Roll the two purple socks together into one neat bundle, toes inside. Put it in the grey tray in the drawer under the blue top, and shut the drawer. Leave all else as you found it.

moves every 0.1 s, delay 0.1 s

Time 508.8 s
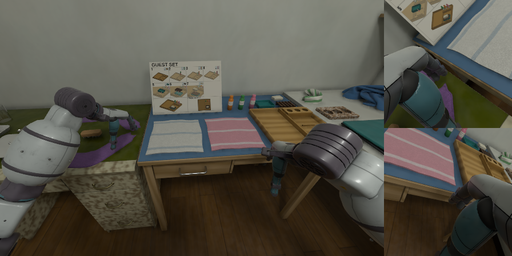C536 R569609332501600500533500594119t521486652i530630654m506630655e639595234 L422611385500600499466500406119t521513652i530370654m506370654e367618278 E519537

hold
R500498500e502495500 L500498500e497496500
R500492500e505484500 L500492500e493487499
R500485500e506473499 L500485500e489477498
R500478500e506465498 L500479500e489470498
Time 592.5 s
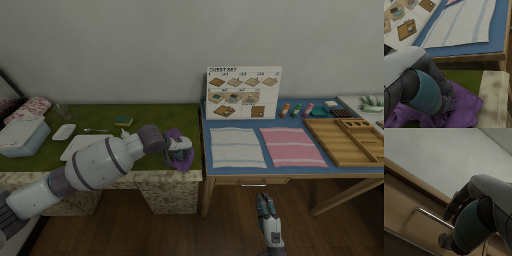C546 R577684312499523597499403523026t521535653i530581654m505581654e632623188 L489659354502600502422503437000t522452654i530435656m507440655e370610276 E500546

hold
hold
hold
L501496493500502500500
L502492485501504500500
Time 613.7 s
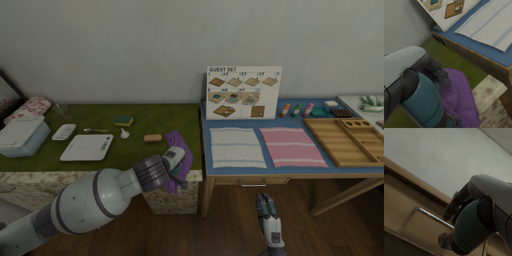C546 R577683312499523597499403523026t521535653i530581654m505581654e632623188 L484652336504599515474516405063t521484653i530402655m506401655e369621257 E500546

L495501470518497496500e487505453
L495502470518497496500
L495501470518496496500
L495502470518496496500
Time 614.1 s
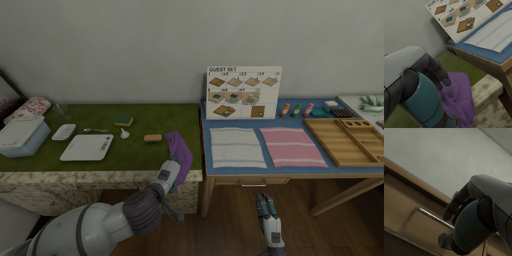C546 R577683312499523597499403523026t521535653i530581654m505581654e632623188 L482651325508592539480539410062t521484653i530401655m506401655e363623239 E500546

L496502472517497496500
L497502481511498498500e496499472
Le498498491
L500501500501500500500
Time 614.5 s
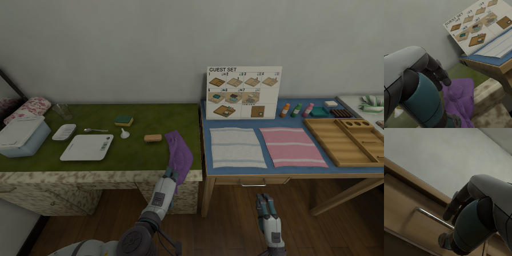C546 R577683312499523597499403523026t521535653i530581654m505581654e632623188 L480651316510581557486558420062t521484653i530401655m506401655e361624222 E500546

hold
L500500500
L499503499504500499500t500503500i500497500m500497500
L497511496511500498500t500504500i500496500m500496500
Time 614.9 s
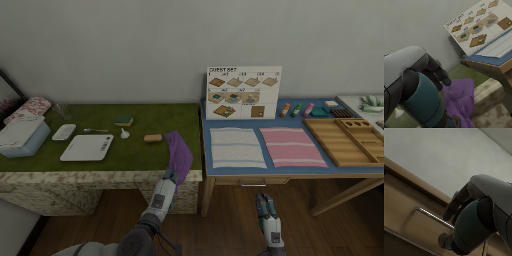C546 R577684312499523597499403523026t521535653i530581654m505581654e632623188 L480652315510581558486559420062t521484653i530401655m506401655e361624221 E500546

L496519493517500497500i500496500
L496521491519500497500
L497523492520500497500
L498527494520500496500e510510489
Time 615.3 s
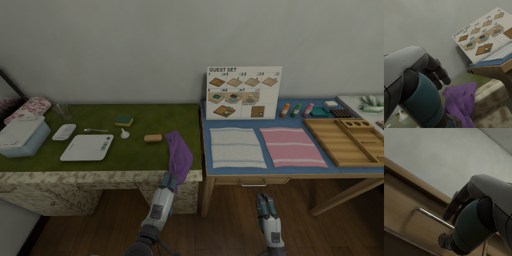C546 R577684312499523597499403523026t521535653i530581654m505581654e632623188 L478657314512568573489574433070t521487653i530397655m506397655e362625212 E500546

L499531496520500496500
L500535500519500497500
L502530507515500498500
L504517519508500499500
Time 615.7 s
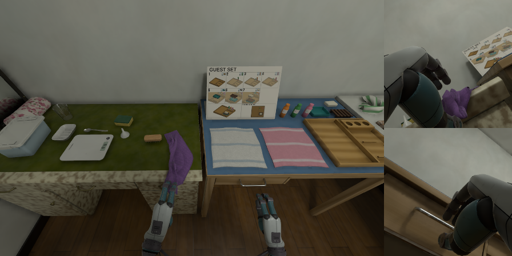C546 R577683312499523597499403523026t521535653i530581654m505581654e632623188 L478667313515545588493590456070t521487653i530397655m506397655e367629209 E500546

L505503526503500499500
L504495527
L504491525
L504489523
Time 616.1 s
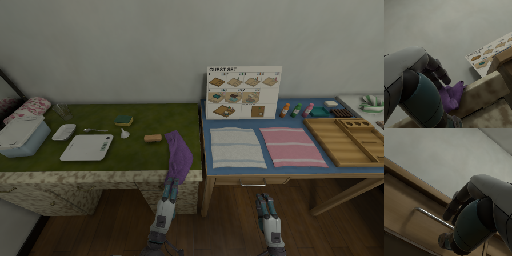C546 R577683312499523597499403523026t521535653i530581654m505581654e632623188 L479670322516537592494593464070t521487653i530397655m506397655e372634214 E500546

L503490518498500501500t500495500i500503500m500504500
L501494510496500501500t500494500i500505500m500505500
L500496503495500501500t500494500m500505500
L500496500495500501500t500496500i500505500m500505500
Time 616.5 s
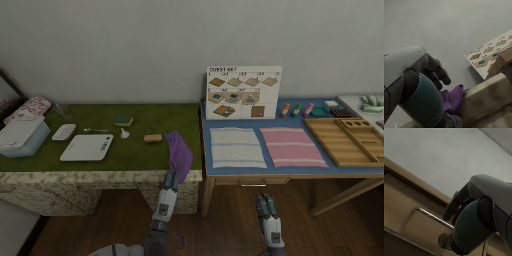C546 R577683312499523597499403523026t521535653i530581654m505581654e632623188 L481667329515539591494592461064t521484653i530399655m506400655e373635218 E500546

L500495500495500501500t500496500i500505500m500505500
L500496501495500501500i500505500m500505500
L500497500495500501500t500497500i500506500m500505500
L500497500495500501500t500496500i500506500m500505500
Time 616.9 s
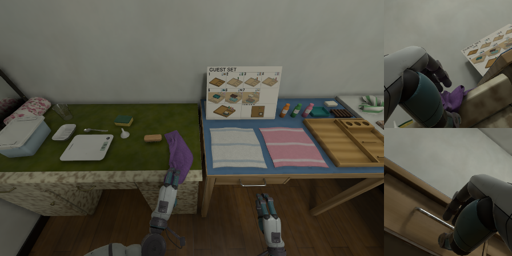C546 R577683312499523597499403523026t521535653i530581654m505581654e632623188 L481665329515546588492589455053t522479653i530405655m506406655e372634217 E500546

L500496500495500500500t500496500i500506500m500506500e495496502
L500495501495500500500t500496500i500506500m500505500
L500495501495500501500t500496500i500506500m500506500
L500496500494500501500t500496500i500506500m500506500
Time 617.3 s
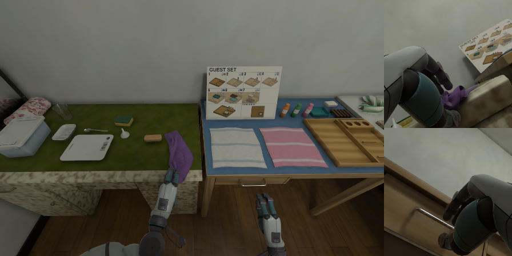C546 R577683312499523597499403523026t521535653i530581654m505581654e632623188 L481664330514552584492585448043t522475653i530413655m506412655e370632217 E500546

L500496499495500501500t500496500i500506500m500506500
L500496499495500501500t500495500i500506500m500506500
L500496499495500501500t500495500i500506500m500506500
L500496500495500501500t500495500i500506500m500506500
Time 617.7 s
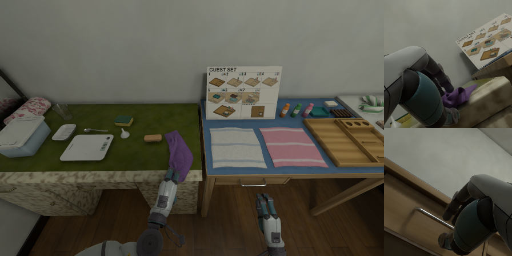C546 R577683312499523597499403523026t521535653i530581654m505581654e632623188 L480663329513559580490581442031t522471653i530420655m506419655e369631217 E500546

L500496500495500501500t499495500i500506500m500506500
L500496500494500501500t499495500i500506500m500506500
L500497499494500501500t500495500i500506500m500506500
L500499499495500501500t500494500i500507500m500506500
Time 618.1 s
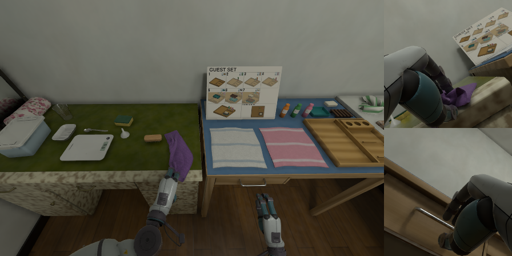C546 R577683312499523597499403523026t521535653i530581654m505581654e632623188 L480662329512565575489576436018t521465653i530427655m506427655e368631218 E500546

L500501499495500500500t500494500i500507500m500506500
L500502499495500501500t500494500i500507499m500506499
L500502499495500501500t500494500i500507499m500507500
L500501499495500501500t500493499m500506499
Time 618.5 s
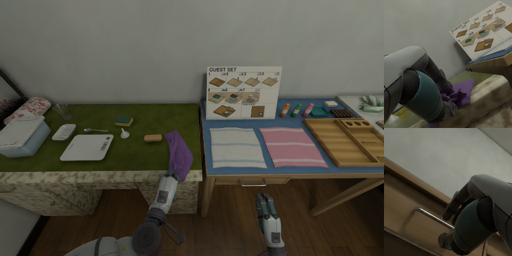C546 R577683312499523597499403523026t521535653i530581654m505581654e632623188 L480662328512570570489571431005t521460654i530434656m506434655e368630219 E500546

L499501499494500501500m500503498
L499502499494500501500t501482495i499512496m501506496
Lt503474491i499517493m501509495
L500501500498500500500t503471490i498519492m501510495
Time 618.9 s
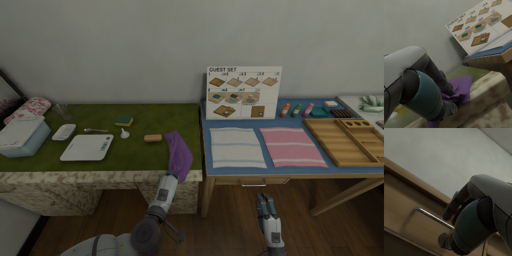C546 R577683312499523597499403523026t521535653i530581654m505581654e632623188 L480663328511575565488566426003t521459654i530436655m506436655e367629220 E500546

hold
hold
hold
hold
L500494501492500501500e496495514
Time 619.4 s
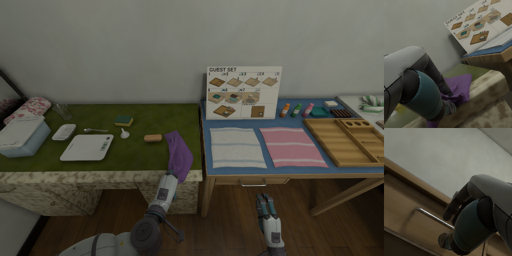C546 R577683312499523597499403523026t521535653i530581654m505581654e632623188 L480663328511577563487564425001t519458654i525437655m506436655e367629221 E500546

L499488502484500503500e494492526
L499483503480500504500e495492534
L500484502479500503500e499494535
L501484502480500503500e502494537
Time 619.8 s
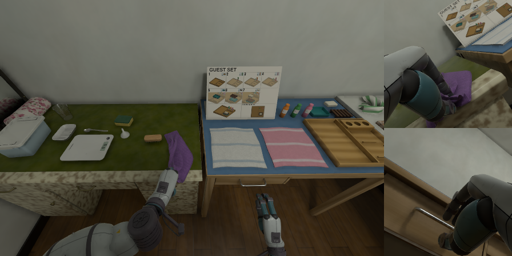C546 R577683312499523597499403523026t521535653i530581654m505581654e632623188 L480660327508586550486550415001t519458654i525437655m506436655e365627229 E500546

L501486504480500504500
L501489507479500504500
L501491509479500504500
L501492511479500503500
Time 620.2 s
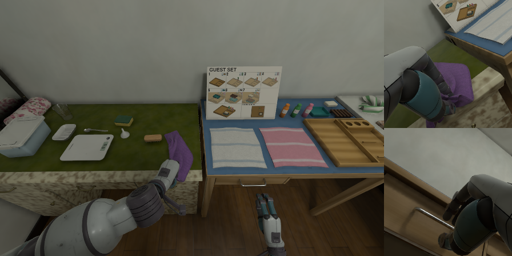C546 R577683312499523597499403523026t521535653i530581654m505581654e632623188 L480655328504597524484524404001t519458654i525437655m506437655e367625244 E500546

L502493511479500503500
L502493512479499504500e519496542
L502494513480499504500
L502497518480500504500
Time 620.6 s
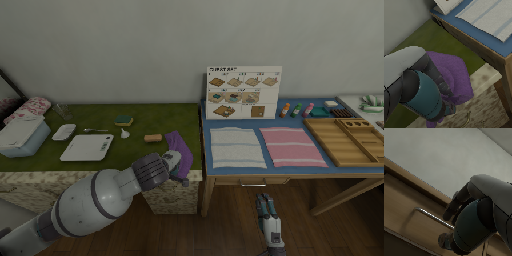C546 R577683312499523597499403523026t521535653i530581654m505581654e632623188 L481652330500600495483495402001t519458654i525437655m506437655e374624259 E500546

L503500521479500504500
L504501524479499503500
L504502524480499503500
L504506526482500503500
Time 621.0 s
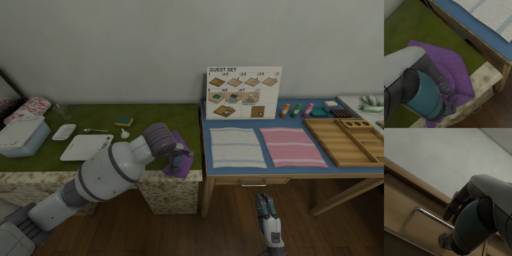C546 R577684312499523597499403523026t521535653i530581654m505581654e632623188 L482652337495594467484467407001t519459654i525437655m506437654e384623274 E500546

L504510528484500503500
L504515530488500503500
L504516528492500502500
L503512517496500501500
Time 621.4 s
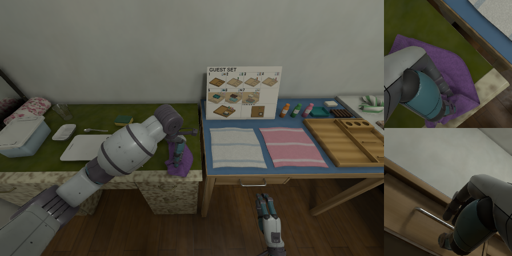C546 R577684312499523597499403523026t521535653i530581654m505581654e632623188 L483655347491584446486446417001t519459654i525437655m506437654e396621286 E500546

L501505506
hold
hold
L500500500
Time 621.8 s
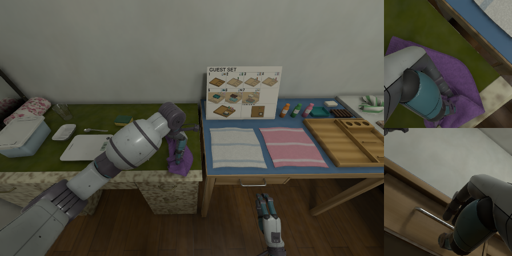C546 R577684312499523597499403523026t521535653i530581654m505581654e632623188 L484658351490582443486442420001t519459654i525437655m506437654e399621289 E500546

hold
hold
hold
hold
hold
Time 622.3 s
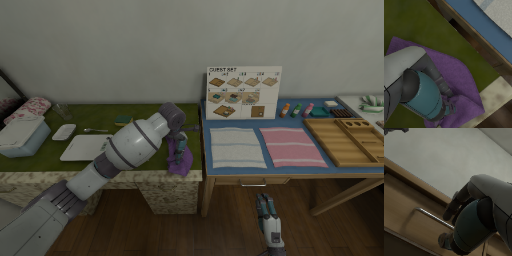C546 R577684312499523597499403523026t521535653i530581654m505581654e632623188 L484658351490582444486443419001t519459654i525437655m506437654e399621289 E500546

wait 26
Lt504474491i503516494m501507497
Lt503486495i503504498m500497499
Lt502500499i503489501m500487500
Lt501504499i502483501m500487500
Lt501506500i502482500m500486500
Li502487498m500493500
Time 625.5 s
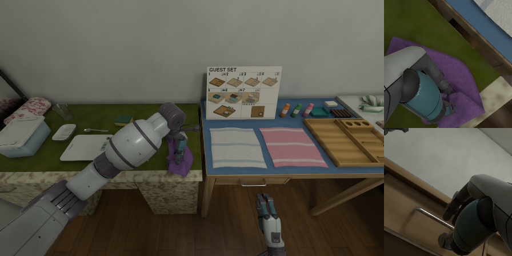C546 R577684312499523597499403523026t521535653i530581654m505581654e632623188 L484658351490582443486443419010t521459653i529430656m506427654e399621288 E500546

Lt500502500i501497499m500497500
hold
Lm500501500
hold
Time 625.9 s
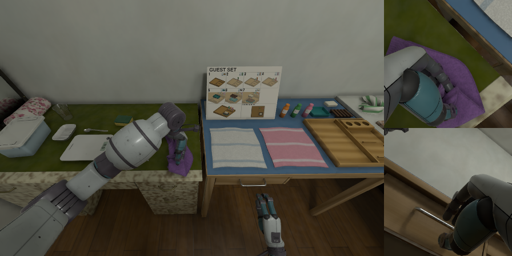C546 R577684312499523597499403523026t521535653i530581654m505581654e632623188 L484658351490582443486443419024t521463653i530419654m506420654e399621288 E500546

Li500501500
hold
L501497504501500500500t500504500i500497500m500496500
L502491511504500499500
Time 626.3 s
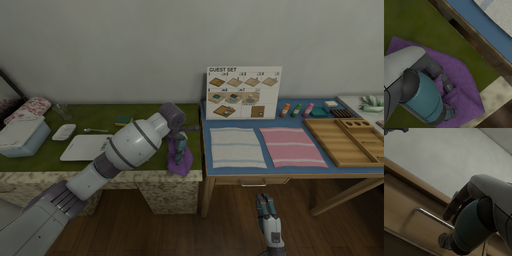C546 R577684312499523597499403523026t521535653i530581654m505581654e632623188 L484658351490582443486443419023t521464653i530421654m506421654e399621288 E500546

L503487517506500499500
L503486519507500499500e498492509
L503485516509500499500t500502500i500497500m500497500
L502483513511500498500t500506500i500494500m500494500
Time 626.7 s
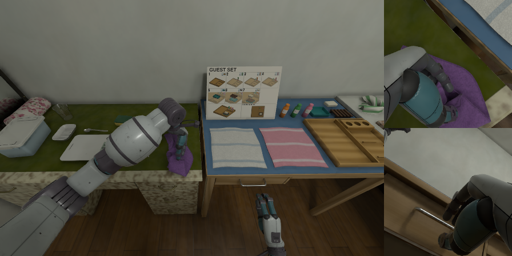C546 R577683312499523597499403523026t521535653i530581654m505581654e632623188 L485653357491586449486448416030t521467653i530417654m506417654e399619291 E500546

L501480507513500498500i500494500
L499480499516500497500
L499481491518500497500
L498483486518500497500
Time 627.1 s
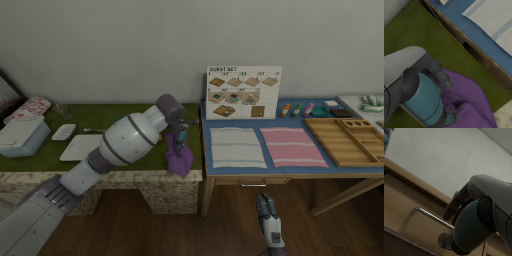C546 R577683312499523597499403523026t521535653i530581654m505581654e632623188 L486646361494594465484465408041t521473653i530411654m506411654e395617290 E500546

L497488479517500497500
L495494471517500497500
L494498464517500497500
L494499461518500497500e470506458
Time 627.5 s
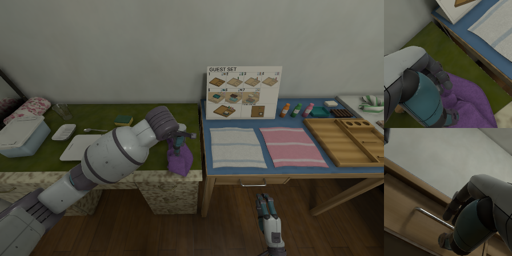C546 R577683312499523597499403523026t521535653i530581654m505581654e632623188 L484641354498599490484490402042t521473653i530411654m506411654e385620279 E500546

L496500468514500498500
L498501483
L500501496
hold
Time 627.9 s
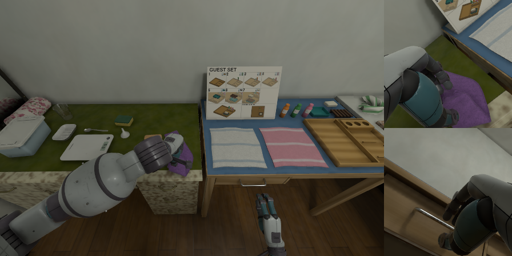C546 R577683312499523597499403523026t521535653i530581654m505581654e632623188 L483640344501600509484509402042t521473653i530411654m506411654e377622267 E500546

L500501501500500500500
hold
hold
hold
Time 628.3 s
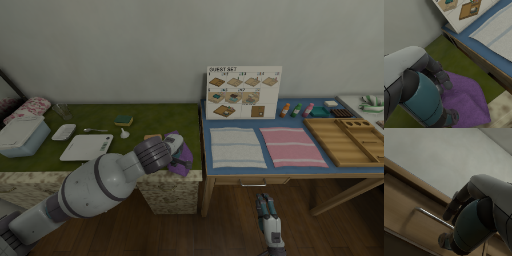C546 R577683312499523597499403523026t521535653i530581654m505581654e632623188 L483641344501600509484509402042t521473653i530411654m506411654e376622267 E500546

L500500500
L500507497501504499500t500495500i500503500m500503500
L499519491503510498500i500504500m500505500
L498529488505513498500t500498500i499500500m499500500
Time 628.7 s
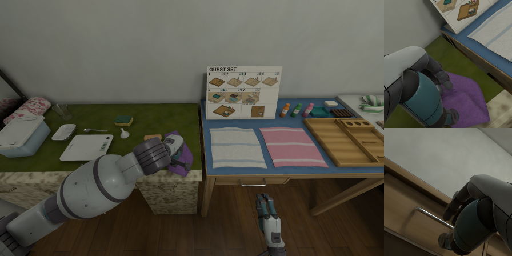C546 R577683312499523597499403523026t521535653i530581654m505581654e632623188 L483642343502599510480510402039t521471653i530412654m506412654e375622266 E500546

L499531488505513498500t501494499i499503500m500501500
L500531491504510499500t500499500i500501500m500501500
L500530496502505499500t501497500i500502500
L500524499t501492498i500505499m500504499
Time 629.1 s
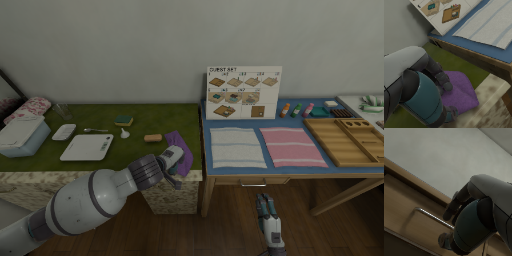C546 R577683312499523597499403523026t521535653i530581654m505581654e632623188 L483655339505599515466516407032t521467653i530415654m506414654e368620256 E500546

L500513500500501499500t500501500i500501500m500501500
L500505500
L500502500t499506501
L500503500
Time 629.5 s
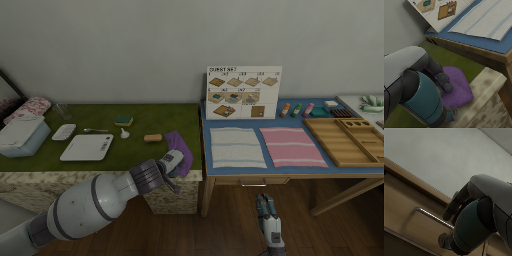C546 R577683312499523597499403523026t521535653i530581654m505581654e632623188 L483659339506599515465517408030t521467653i530416654m506416654e367622253 E500546

L500503500
L501502501t500497500i500503500m500503500
L501501502t500495500i500504500m500504500
L501500503499500500500i500505500m500505500
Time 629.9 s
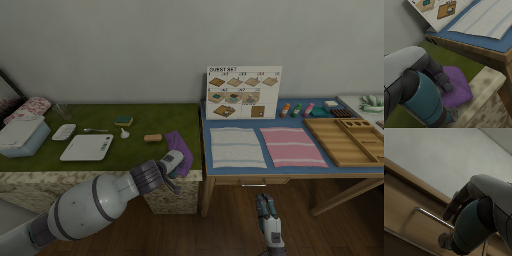C546 R577683312499523597499403523026t521535653i530581654m505581654e632623188 L483660339506599515465517408030t521467653i530417654m506417654e367622252 E500546

L501500504498500501500t500496500i500505500m500505500
L501500504498500501500t500496500i500505500m500505500
L502501504497500501500i500505500m500505500
L502502504497500501500t500496500i500505500m500505500
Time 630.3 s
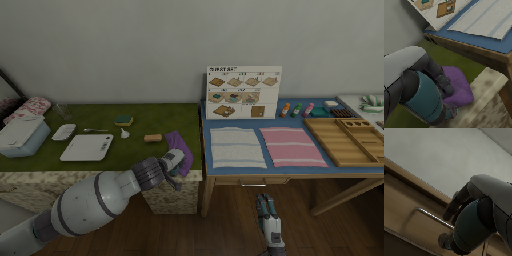C546 R577683312499523597499403523026t521535653i530581654m505581654e632623188 L483660341505599513465514407018t521462653i530424655m506423654e369622254 E500546

L502502505496500502500t500496500i500505500m500505500
L501502504495500502500t500496500i500505500m500505500
L501501505495500502500t500496500i500505500m500505500
L501501504494500502500t500496500i500505500m500505500
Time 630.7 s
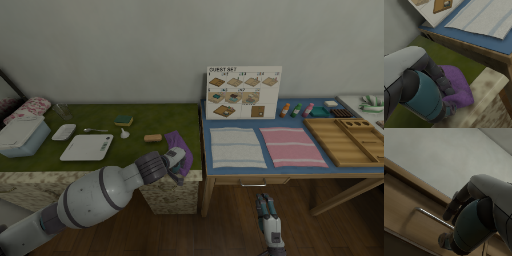C546 R577683312499523597499403523026t521535653i530581654m505581654e632623188 L484661342503600507464508407008t522458653i530429655m506429654e371622258 E500546

L502500505494500502500t500495500i500506500m500505500
L501501504495499502500t500495500i500506500m500505500
L500502502t500494500i500506499m500505500
L500502500t500498499i500506499m500505500
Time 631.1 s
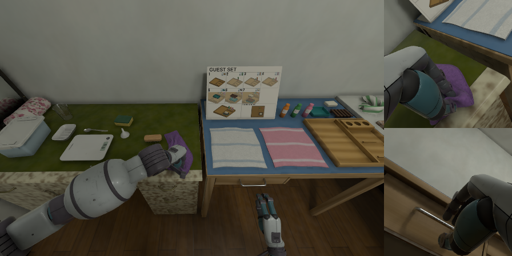C546 R577683312499523597499403523026t521535653i530581654m505581654e632623188 L484661344500600500465500406002t522456654i530434656m506434655e373622263 E500546

L500502500499500500500t500492498i500506498m500502499
Lt501484495i499510496m500504497
Lt502477493i499514495m501506497
Lt502475492i499515494m501507497
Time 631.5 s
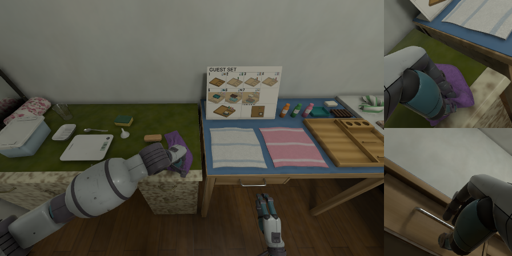C546 R577683312499523597499403523026t521535653i530581654m505581654e632623188 L484661344500600499465500406000t522456654i530436655m505436654e374622264 E500546

Li499516494
hold
hold
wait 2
L500499501499499500500
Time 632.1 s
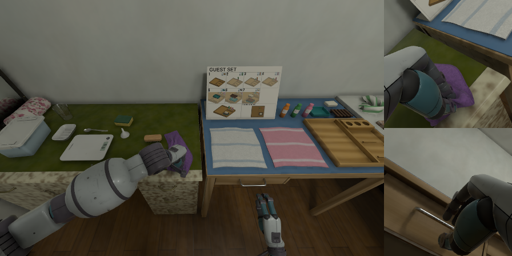C546 R577683312499523597499403523026t521535653i530581654m505581654e632623188 L484661344500600499465500406000t521457655i529437655m506437654e374622264 E500546

L501491506496495501500
L501484511493490503500
L503480516490487503500
L503481520489486503500
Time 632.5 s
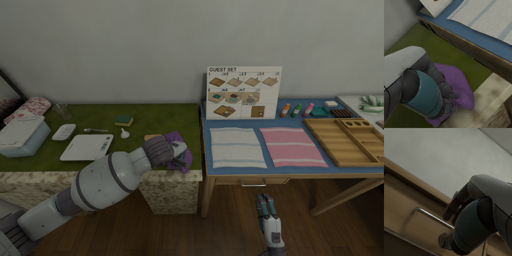C546 R577683312499523597499403523026t521535653i530581654m505581654e632623188 L485657346498600493473493404000t521456655i529437655m506437654e378622268 E500546

L503484523488486502500
L502489524488486502500
L502495524489486502500
L502501524489487501500
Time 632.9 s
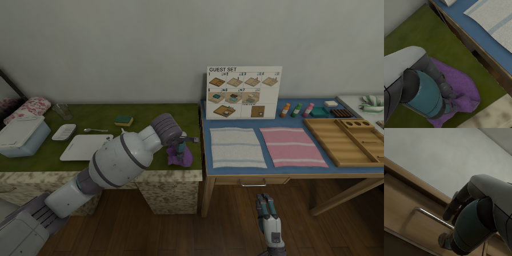C546 R577683312499523597499403523026t521535653i530581654m505581654e632623188 L486651354499597476493476403000t521456654i529437655m506437654e389623279 E500546

L502506523489487500500e524498520
L501510521489486500500
L500514518489486500500
L500516515490487499500
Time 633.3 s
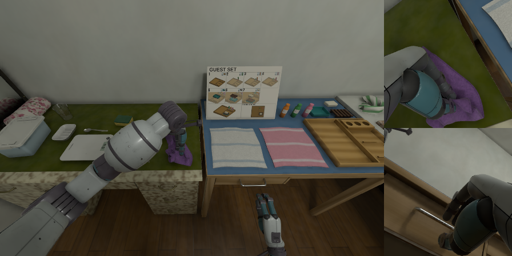C546 R577683312499523597499403523026t521535653i530581654m505581654e632623188 L487654362505592461511460409000t521456654i529437655m506437654e399622287 E500546

L501511509494492499500
L500505503
hold
hold
